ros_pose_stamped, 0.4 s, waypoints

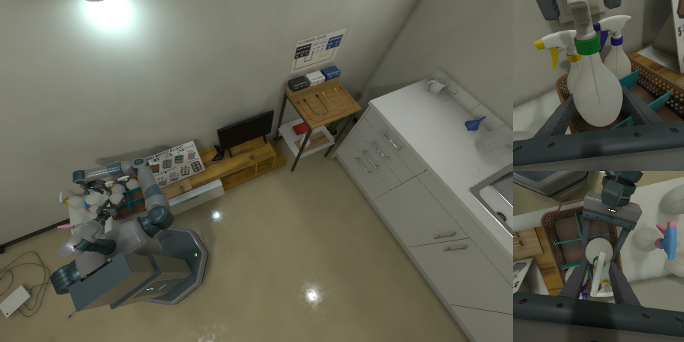R 611 40 237, 0 0 -100, 53 85 0, 45. L 614 41 86, 69 -52 -50, -61 -80 0, 89. Base. Camera -425 -447 1708, 32 -30 -90, -61 -79 4
right_pose: {position: {x: 0.6111, y: 0.0402, z: 0.2367}, orientation: {x: -0.276, y: -0.961, z: 0.000, w: 0.001}}
right_gripper: {position: 0.0449}
left_pose: {position: {x: 0.6141, y: 0.0414, z: 0.0864}, orientation: {x: 0.821, y: -0.277, z: 0.474, w: 0.160}}
left_gripper: {position: 0.0891}
base: {forward: 0.0000, left: 0.0000, turn_left: 0.000}

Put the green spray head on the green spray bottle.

right_pose: {position: {x: 0.6114, y: 0.0395, z: 0.2311}, orientation: {x: -0.276, y: -0.961, z: -0.002, w: 0.001}}
left_pose: {position: {x: 0.6140, y: 0.0412, z: 0.0864}, orientation: {x: 0.821, y: -0.277, z: 0.473, w: 0.159}}
left_gripper: {position: 0.0791}
